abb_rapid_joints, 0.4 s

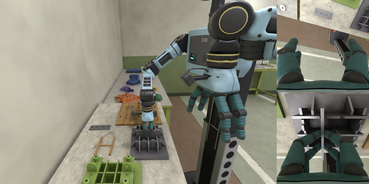R joints 52 15 -88 84 -126 79 -5, 396 -7 95, -2 -1 -100, -23 -97 1, 0, tips 19 -8 130, 19 7 131, -19 7 131, -19 -9 130. L joints 84 96 -74 127 -83 98 -59, 343 382 392, 0 0 -100, 0 -100 0, 112, tips 19 66 131, 19 -66 131, -19 -66 131, -19 66 131. Torso joints 936. Base. Camera 587 637 583, -20 -92 -35, -97 23 -3
T_ROB_R: MoveAbsJ [51.9,15.2,-88.3,84.1,-125.5,78.9,-4.7], vmax, fine, tool0;
T_ROB_R: g_MoveTo 0.0;
T_ROB_R: Set_thumb [18.8,-8.3,129.6];
T_ROB_R: Set_index [18.6,6.9,130.6];
T_ROB_R: Set_middle [-18.6,6.7,130.7];
T_ROB_R: Set_ring [-18.6,-8.6,130.4];
T_ROB_L: MoveAbsJ [83.9,96.3,-73.7,126.9,-83.3,97.8,-58.8], vmax, fine, tool0;
T_ROB_L: g_MoveTo 111.7;
T_ROB_L: Set_thumb [18.6,66.1,131.0];
T_ROB_L: Set_index [18.6,-66.1,131.0];
T_ROB_L: Set_middle [-18.6,-66.1,131.0];
T_ROB_L: Set_ring [-18.6,66.1,131.0];
Set_torso [936.1];
Set_base [0.0,0.0,0.0];

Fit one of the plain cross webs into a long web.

T_ROB_R: MoveAbsJ [51.1,14.6,-88.9,82.2,-126.1,77.5,-5.2], vmax, fine, tool0;
T_ROB_R: Set_thumb [18.8,14.7,115.4];
T_ROB_R: Set_index [18.6,-30.2,102.0];
T_ROB_R: Set_middle [-18.6,-30.3,101.2];
T_ROB_R: Set_ring [-18.6,27.8,102.8];
T_ROB_L: MoveAbsJ [83.9,96.3,-73.7,127.0,-83.3,97.8,-58.8], vmax, fine, tool0;
